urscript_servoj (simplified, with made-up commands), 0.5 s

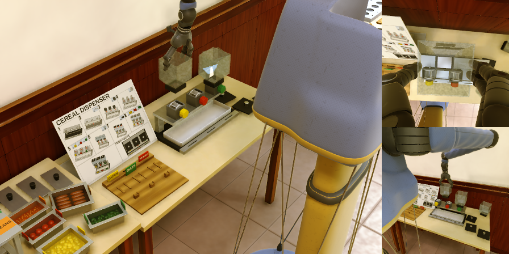R joints 95 34 -111 109 -67 -17 -106, 769 -145 369, 26 -1 -97, -1 -100 0, 106, tips 0 -66 177, 15 62 178, -15 62 178. Torso joints 946. Base. Camera -559 1402 1522, 50 -62 -60, -78 -63 1
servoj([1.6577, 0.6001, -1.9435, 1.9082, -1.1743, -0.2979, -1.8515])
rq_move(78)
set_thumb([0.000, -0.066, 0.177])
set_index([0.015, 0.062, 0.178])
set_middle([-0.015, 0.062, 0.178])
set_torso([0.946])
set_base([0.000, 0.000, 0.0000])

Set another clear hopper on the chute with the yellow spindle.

servoj([1.6595, 0.4960, -1.9284, 2.0148, -1.2401, -0.3241, -1.6244])
rq_move(103)
set_thumb([0.000, -0.049, 0.177])
set_index([0.015, 0.048, 0.178])
set_middle([-0.015, 0.048, 0.178])
set_torso([0.945])
set_base([0.000, 0.000, -0.0001])
